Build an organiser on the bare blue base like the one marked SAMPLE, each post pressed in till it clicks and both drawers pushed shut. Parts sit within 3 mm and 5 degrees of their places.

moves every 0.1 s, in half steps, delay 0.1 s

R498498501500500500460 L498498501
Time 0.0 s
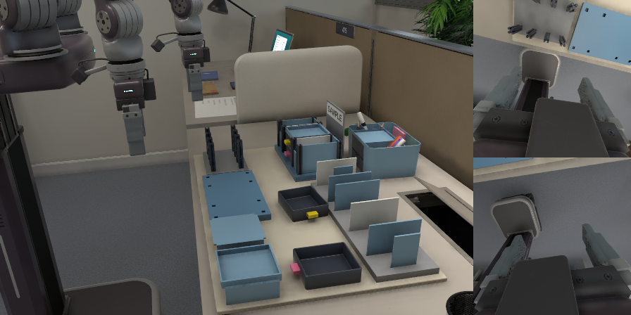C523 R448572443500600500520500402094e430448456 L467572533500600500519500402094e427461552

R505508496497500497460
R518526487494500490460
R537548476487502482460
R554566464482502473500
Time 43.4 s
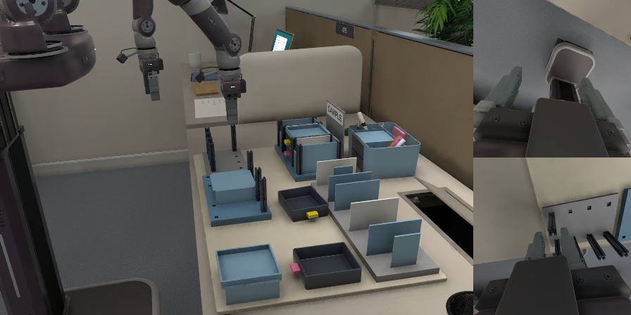C523 R490601565501600500515500401028e449497534 L422590609500600500536500407094e420463608

hold
R499498498
R499508498
R499522498
R499534498
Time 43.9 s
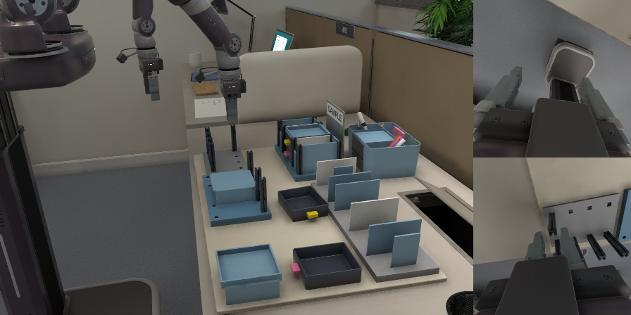C523 R490602566501600500515500401028e449497534 L422590609500600500536500407094e420463609

R499538498
R499528498
R499512498
hold
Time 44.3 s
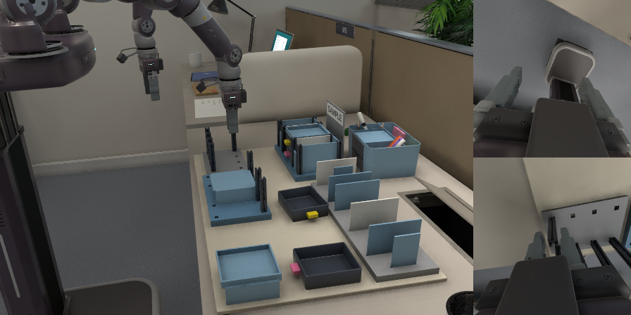C523 R490609566500600500515500401028e449505534 L422590609500600500536500407094e420463609

hold
R499498498500500500472
hold
hold
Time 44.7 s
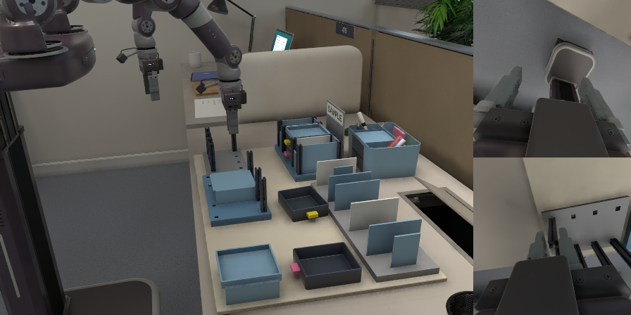C523 R490610566501600500515500401013e449505534 L422590609500600500536500407094e420463609

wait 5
R499498496
hold
hold
hold
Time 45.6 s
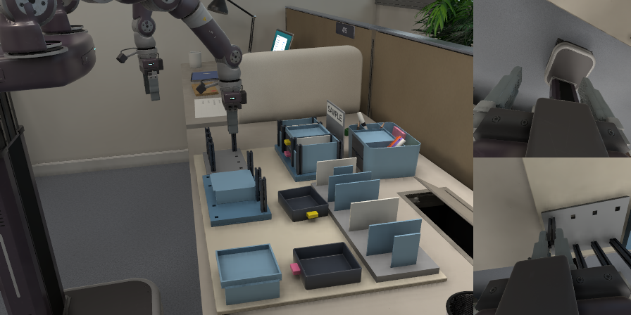C523 R490610565501600500515500401013e450505534 L422590609500600500536500407094e420463609

R499480498
R499462493
R502460475
R508468451
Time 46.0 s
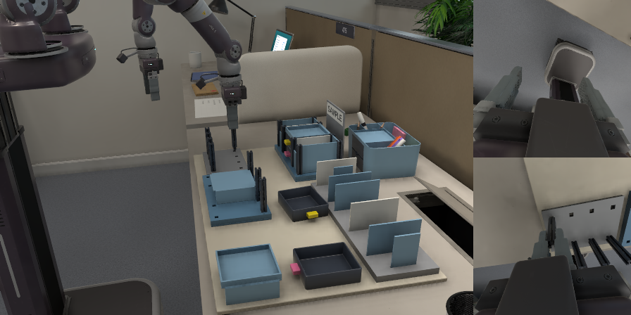C523 R490605565501600500515500401013e450501534 L422590610500600500536500407094e420463609

R514478427
R518488411
R520492404
R519492402
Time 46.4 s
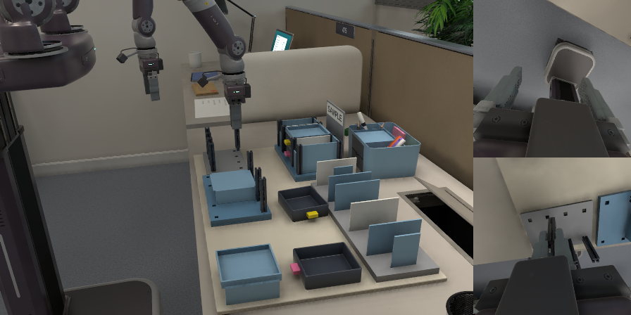C523 R494601549501600501515501401013e453492526 L422590609500600500536500407094e420463609

R517490403
R518490405
R516496412
R514504424e522496458 Le500500497
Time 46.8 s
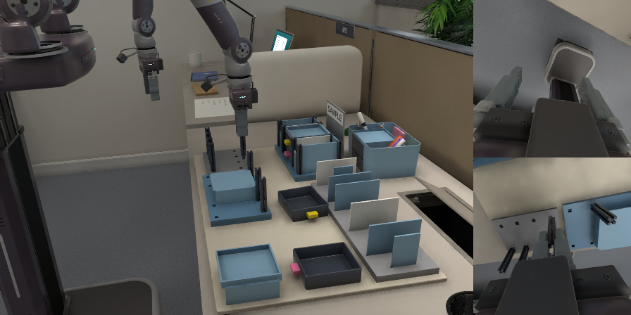C523 R498600528501600501515501401013e457488514 L422590609500600500536500407094e420463609

R508518454
R504530480
R500522494
hold
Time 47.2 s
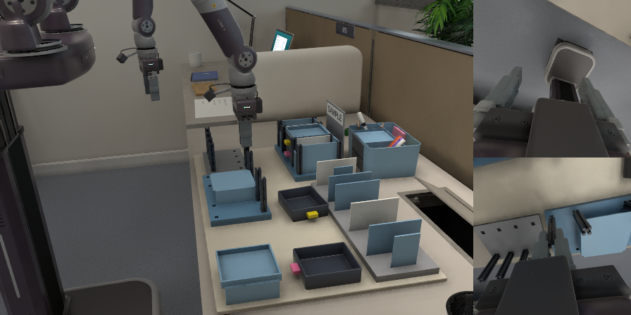C523 R500605520500600500515500401013e461490508 L422590609500600500536500407094e419463608

hold
hold
hold
R498500501
R498504501
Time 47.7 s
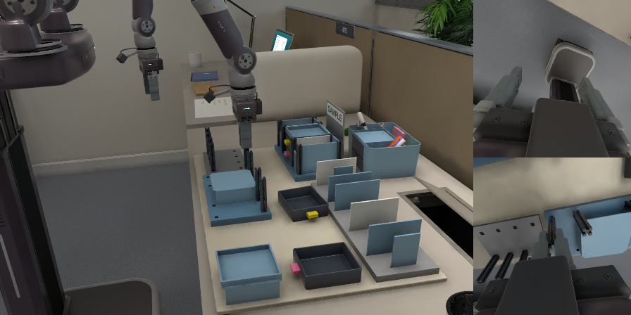C523 R500605520501600500515500401013e461490508 L422590609500600500536500407094e419463608

R498506501
R499506498
R499506498
R497504497
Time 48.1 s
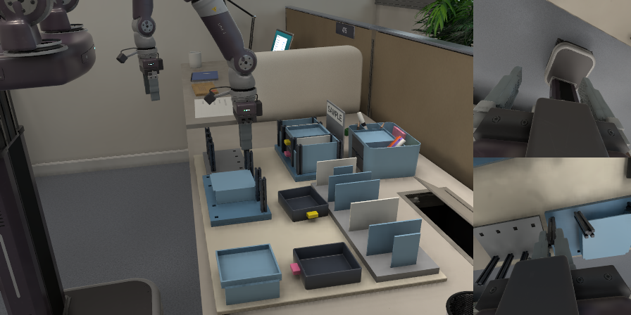C523 R500606520501600500515500401013e461492509 L422590609500600500536500407094e419463608

hold
hold
hold
R499506498
R499514498
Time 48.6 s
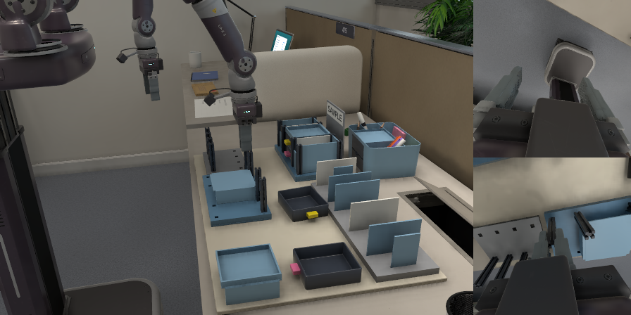C523 R500607520501600500515500401013e461492508 L422590609500600500536500407094e419463608

R499516498
R499516498
R499522498
R497526497
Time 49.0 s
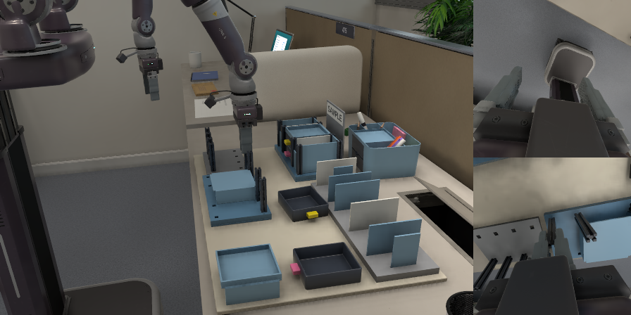C523 R500608520500600500515500401013e462494509 L421590609500600500536500407094e419463608

R499526498
hold
hold
R497518497
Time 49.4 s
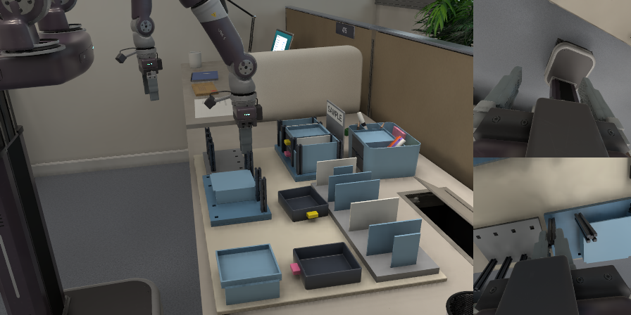C523 R500609520501600500515500401013e462495509 L421590609500600500536500407094e420463608

R497510497
R499500498
R499494498
R499492498
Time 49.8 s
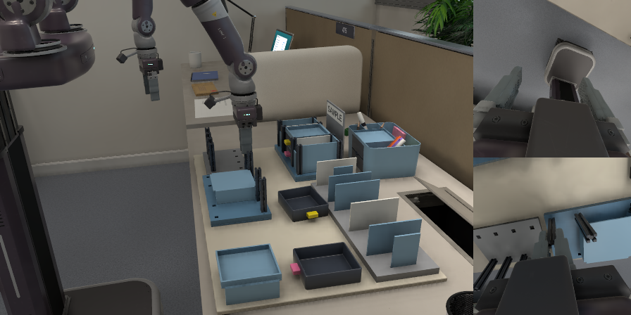C523 R500609520501600500515500401013e461494508 L422590609500600500536500407094e419463608

hold
hold
hold
R497498500
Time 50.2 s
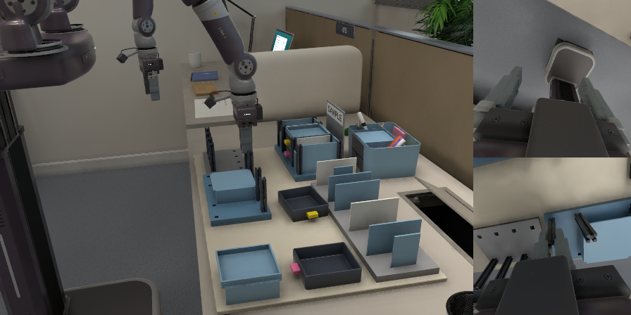C523 R500608520501600501515501401013e461493508 L422590609500600500536500407094e419463608

R497502500498498501515
hold
hold
hold
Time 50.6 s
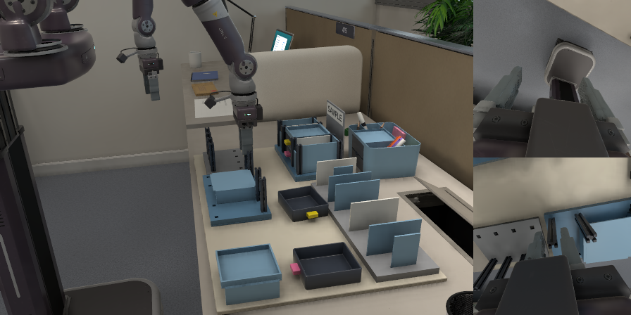C523 R500609520501600500516500401028e461494508 L422590609500600500536500407094e419463608

hold
hold
R499480498
R494462500
R476450505
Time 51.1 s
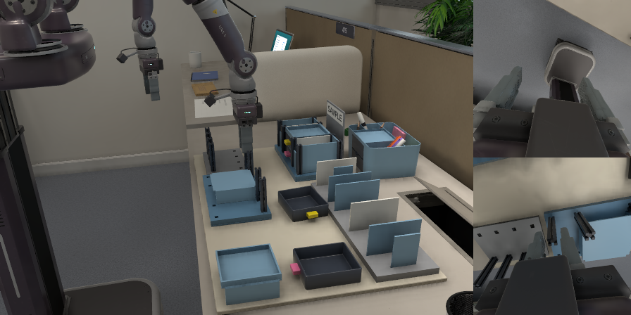C523 R500606520500600500516500401028e461493508 L422590609500600500536500407094e419463608

R451450513500502500500
R430464523
R417480529500500500500
R416492528
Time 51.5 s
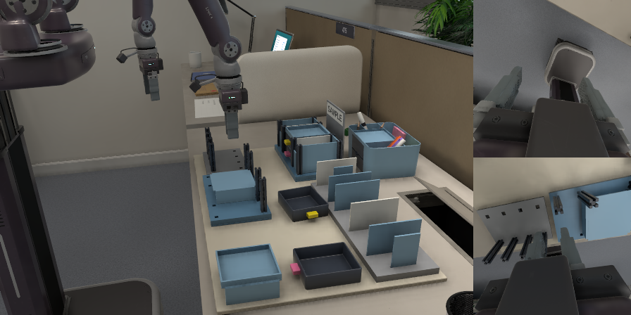C523 R489598524501600500515500401028e457481511 L422590609500600500536500407094e419463608

R427500523
R452516515
R476528505
R490522501
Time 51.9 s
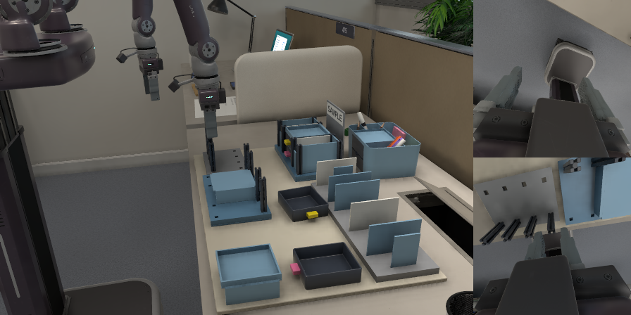C523 R476599529501600500515500401028e452477517 L421590609500600500536500407094e419463608

hold
hold
R499498498
R499502498
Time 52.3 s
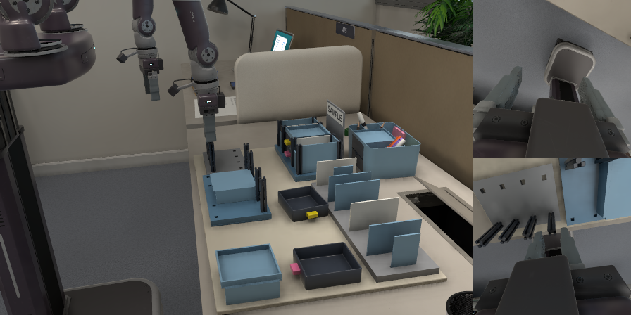C523 R475601529501600500515500401028e452479518 L422590609500600500536500407094e419463608

R499516498
R499530498
R499536498
R500534500
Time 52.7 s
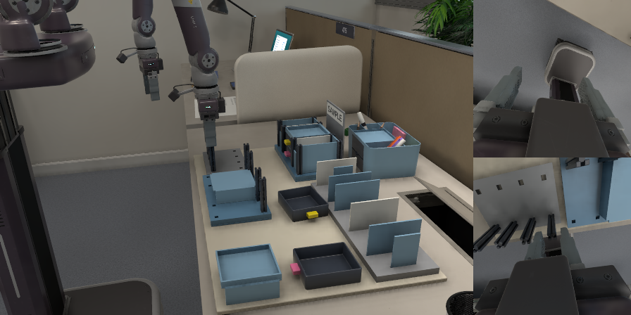C523 R476606529501600500515500401028e453482518 L422590609500600500536500407094e419463608

R499520498
R499506498
hold
R499498498500500500472
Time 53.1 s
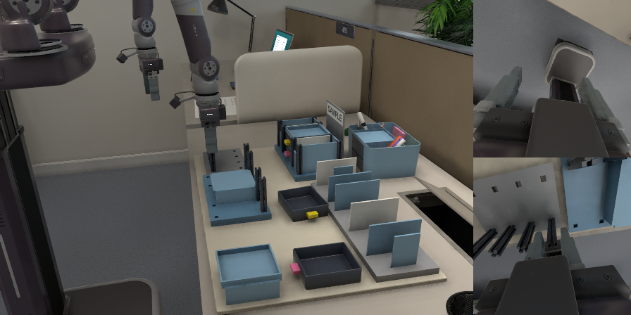C523 R476610529501600500515500401028e454487518 L422590609500600500536500407094e419463608

hold
hold
hold
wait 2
R497478497
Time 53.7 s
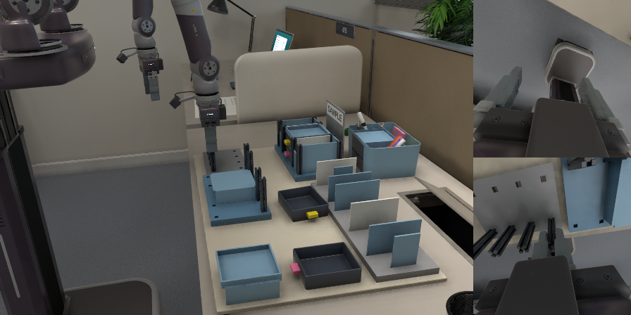C523 R476610529501600500515500401013e454487518 L422590609500600500536500407094e419463608

R498454494
R501430480
R503422458
R505442429
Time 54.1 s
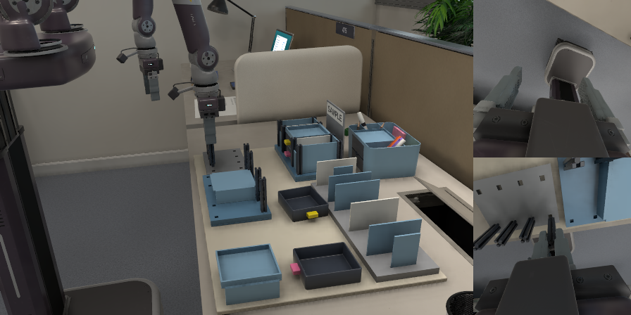C523 R476601527501600500515500401013e452479516 L422590609500600500536500407094e419463608

R507468407
R508486396
R507494391
R507498391
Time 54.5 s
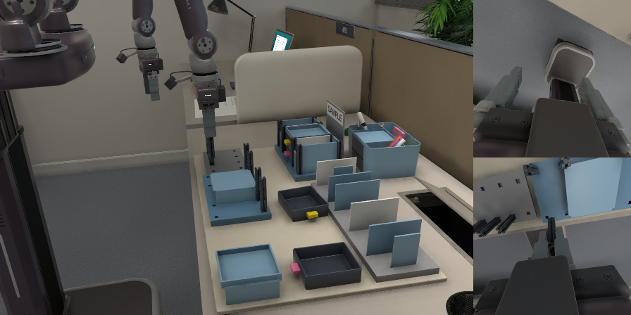C523 R477593509501600501515501401013e453470503 L422590609500600500536500407094e419463608

R508498390
R508498390
R508498393
R508500393
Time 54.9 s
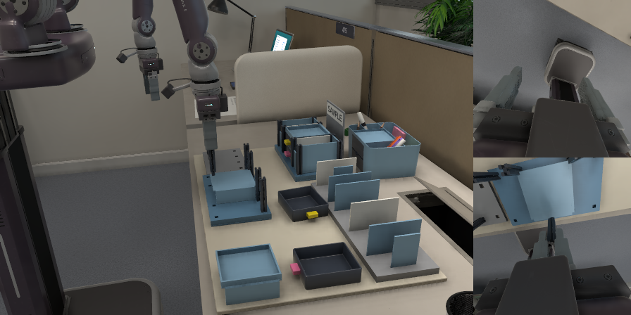C523 R479593486501600501515501401013e455470486 L422590609500600500536500407094e419463609

R507506398
R506526415
R503548439
R501554465
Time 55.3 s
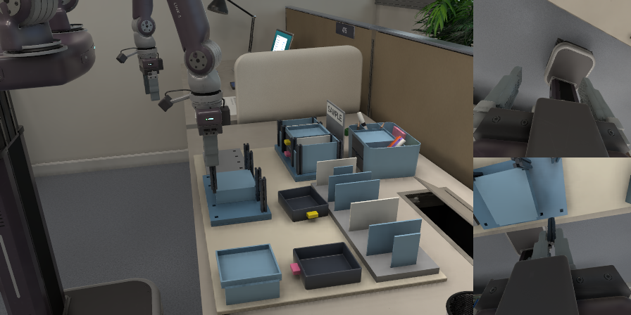C523 R481595466500600501515501401013e455473471 L422590609500600500536500407094e419463608

R500546487
R497528497
hold
hold
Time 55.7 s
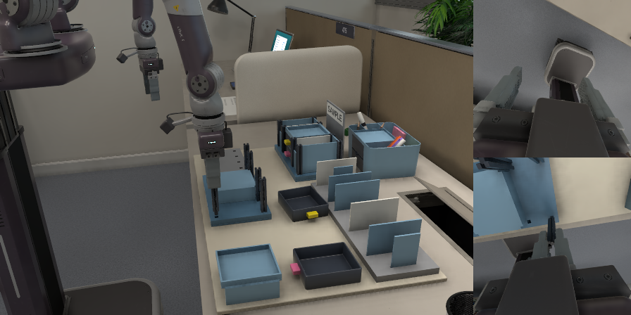C523 R481605461500600500515500401013e457482468 L422590609500600500536500407094e419463608

hold
hold
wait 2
R500498503
hold
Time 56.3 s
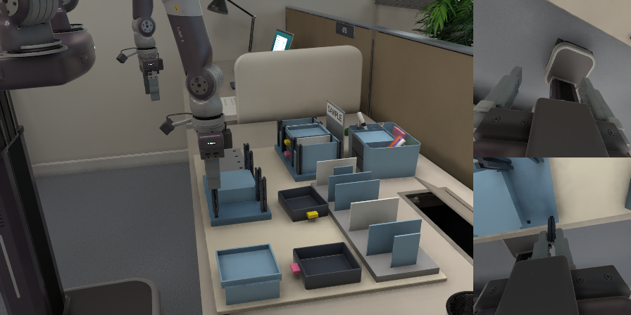C523 R481605461501600500515500401013e457482467 L422590609500600500536500407094e419463608

hold
hold
R497500500
hold
R498502501
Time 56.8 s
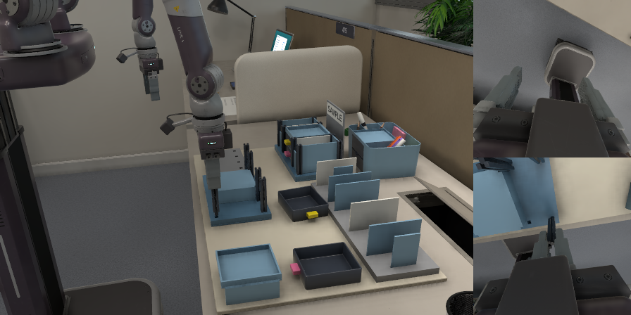C523 R481605461501600500515500401013e458482468 L422590609500600500536500407094e419463608

R498506501
R499508498
R499506498
R497506500
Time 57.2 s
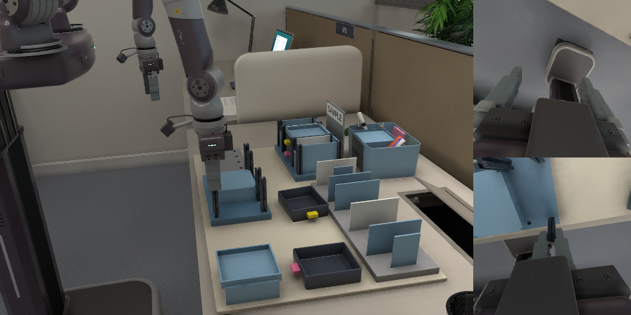C523 R481606462500600500515500401013e458483468 L422590609500600500536500407094e419463608

hold
hold
R499500498
R499494498
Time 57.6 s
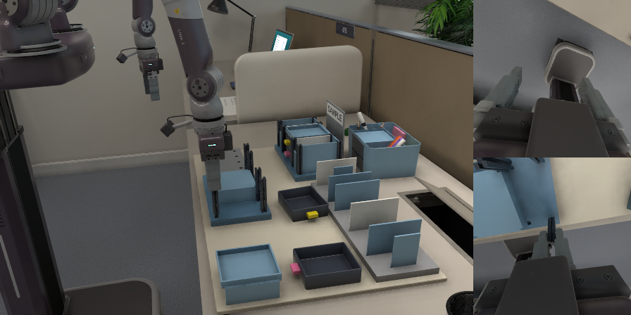C523 R481606462501600500515500401013e458483468 L422590609500600500536500407094e420463608

hold
R497500500
R497506500
R497506500
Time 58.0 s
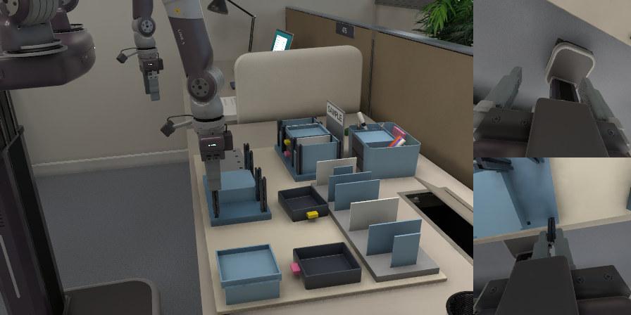C523 R481606461501600500515500401013e458483468 L422590609500600500536500407094e419463608

R498504501
hold
hold
hold
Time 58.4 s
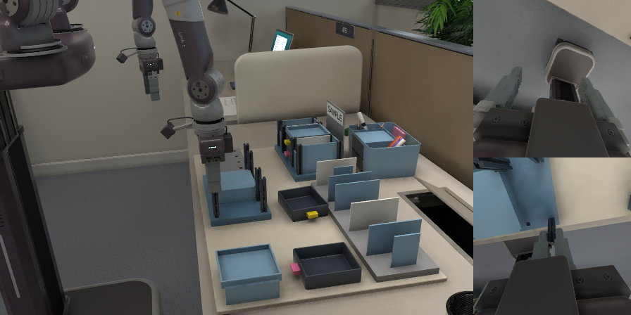C523 R481607461500600500515500401013e458484468 L422590609500600500536500407094e419463608

R497506500
R500512500
R500516500
R500516500
R498522501
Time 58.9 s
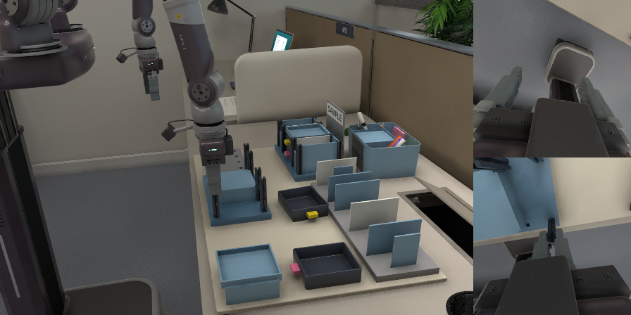C523 R481608461500600500515500401013e459486467 L421590609500600500536500407094e419463608

R498528501
R500528500
hold
hold
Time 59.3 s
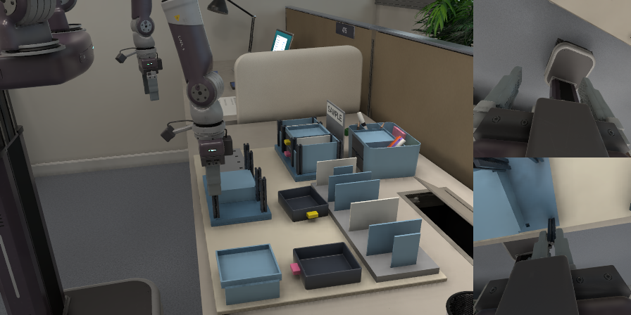C523 R481609461501600499515499401013e459486467 L421590609500600500536500407094e420463608

R498518501
R497510500
R498500501
R498494501
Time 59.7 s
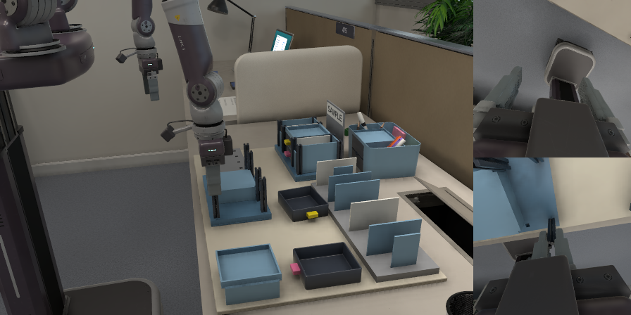C523 R481609461501600500515499401013e458486467 L421590609500600500536500407094e420463608

R498492501
hold
hold
hold
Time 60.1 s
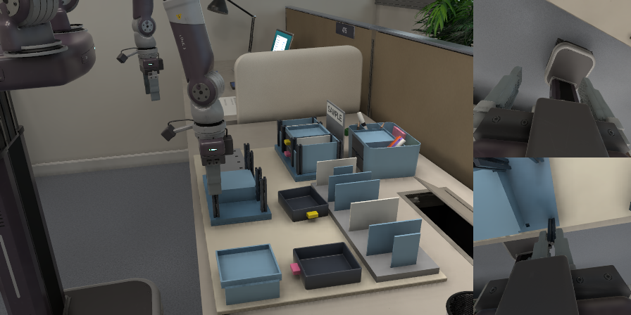C523 R481608461500600500515499401013e458485468 L422590609500600500536500407094e419463608

R498498501
R498502501500500500515
hold
hold
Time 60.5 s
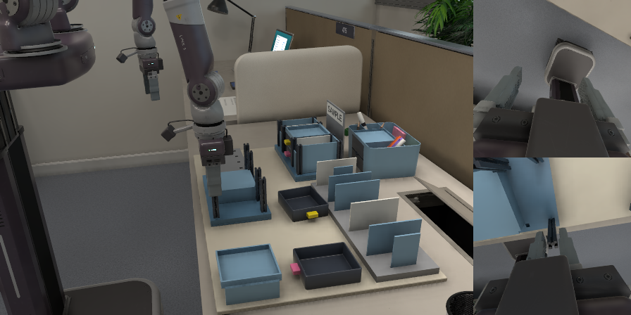C523 R481609461500600499515499401028e458485468 L422590609500600500536500407094e419463608

hold
hold
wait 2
R497476500
R497454505
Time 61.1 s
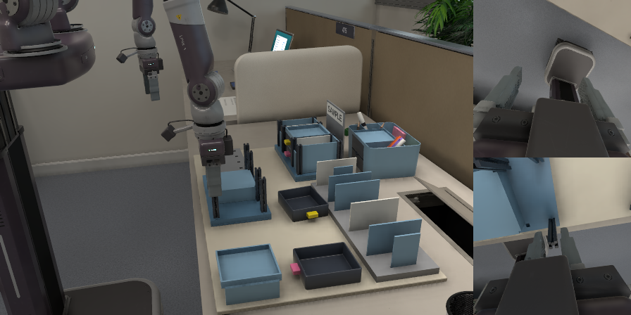C523 R481608462500600499515499401028e458485468 L422590609500600500536500407094e419463608

R496450532
R491458563
R489474589
R488486603
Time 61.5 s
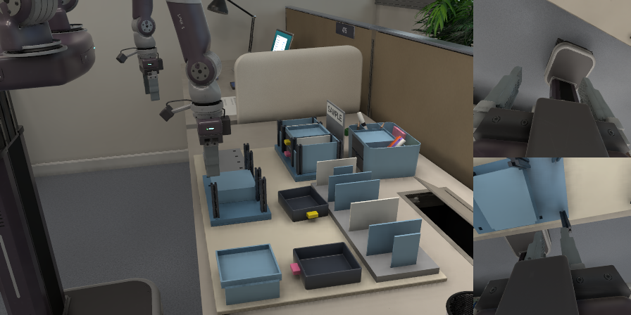C523 R480599471501600499515499401028e457477473 L422590609500600500536500407094e419463608

R487496607
R488496608
R488496611
R486496610
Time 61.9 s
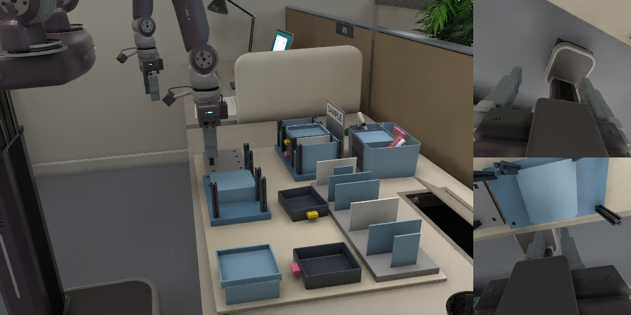C523 R478597494500600499515499401028e456474490 L422590609500600500536500407094e419463608

R488498608
R489498610
R489496610
R489496610
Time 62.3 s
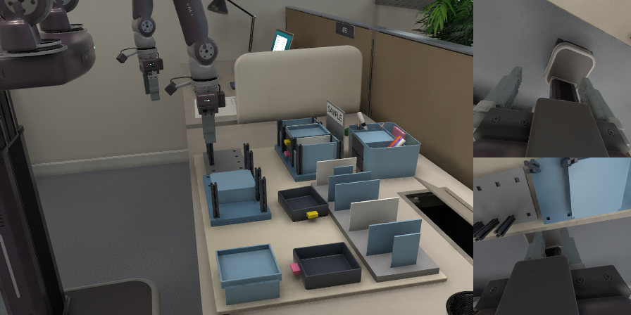C523 R476597517500600499515499401028e453474507 L422590609500600500536500407094e419463608

R487498601
R489502591
R493518562
R495532531
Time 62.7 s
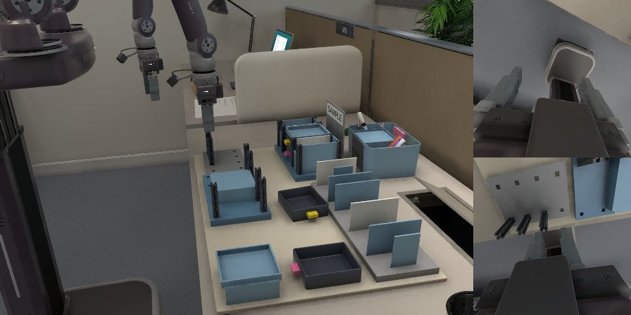C523 R474597538501600499515499401028e448476522 L422590609500600500536500407094e419463608

R499524511
hold
R499500498
R497500497502498499500
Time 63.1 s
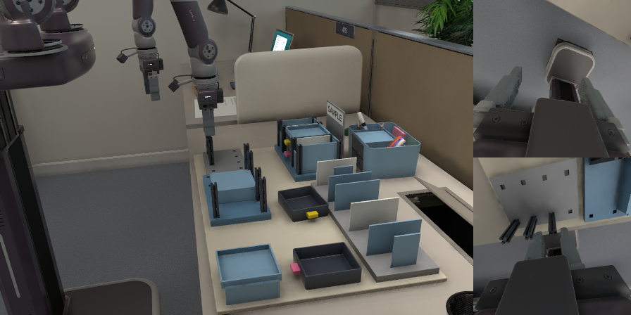C523 R474601540500600500515500401028e449481525 L422590609500600500536500407094e419463608

hold
R499498498
hold
hold
hold
R497498497
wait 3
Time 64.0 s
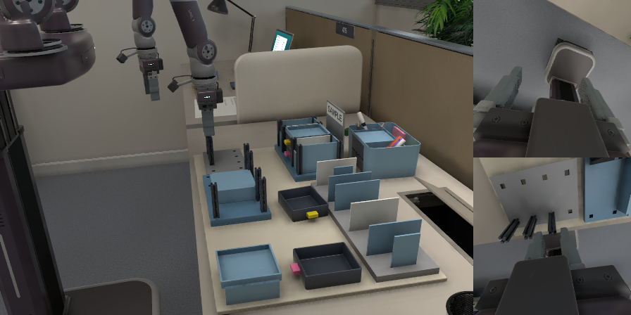C523 R474601540501600500516500401028e448481524 L422590609500600500536500407094e419463608

R500516497
R500532497
R499538498
R499534498
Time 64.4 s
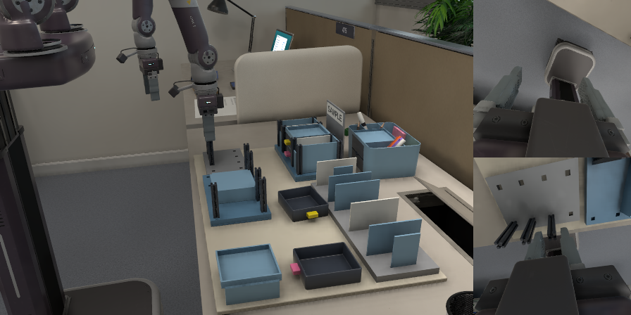C523 R474606540500600500516500401028e449484525 L422590609500600500536500407094e419463608

R499520498
R499506498
hold
R497498497500502500472
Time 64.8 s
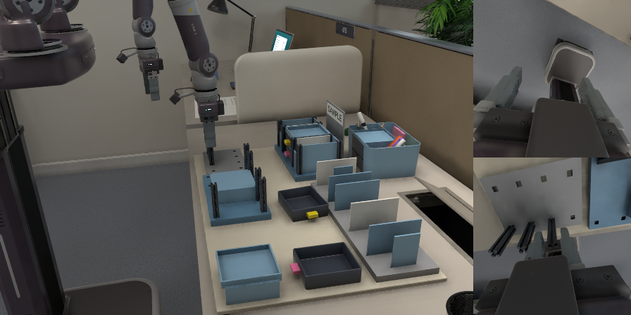C523 R474610540501600500516500401028e450488525 L422590609500600500536500407094e419463608

hold
R499498498
hold
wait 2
R499478498
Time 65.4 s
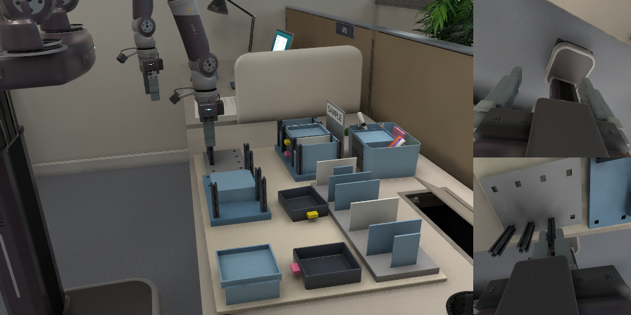C523 R474610540501600500515500401013e450488525 L422590609500600500536500407094e419463608

R499456493
R499442469
R502444441
R503458415
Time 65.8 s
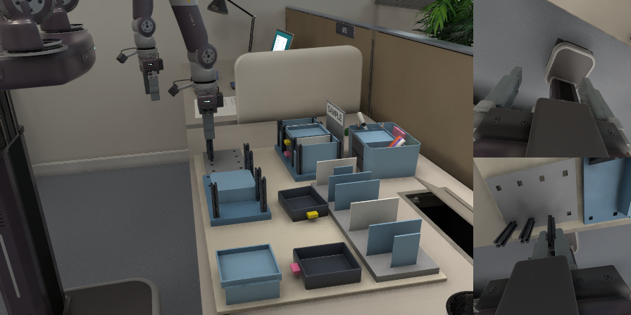C523 R474602538501600500515500401013e449481523 L422590610500600500536500407094e419463608

R506472400
R508480393
R506480394
R506480394
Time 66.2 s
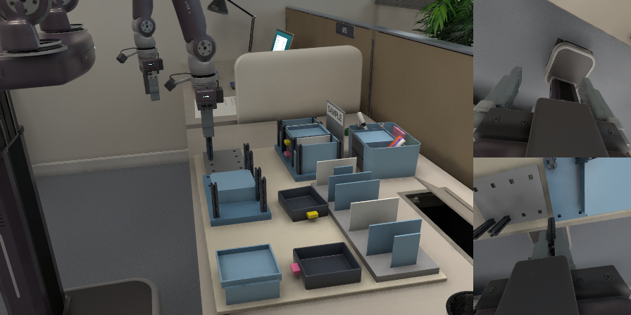C523 R475595518501600501515501401013e452473509 L422590609500600500536500407094e419463608

R506480394
R505482395
R506484394
R505498398
